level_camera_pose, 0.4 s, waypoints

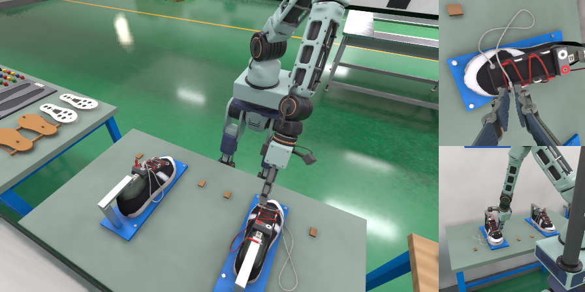R 148 576 361, -21 89 -40, -40 -45 -79, 12. Base. Camera 698, 1 71 71, 100 -2 0
R537644340479589460460455421012 B500500500

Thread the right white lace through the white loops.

R533646341
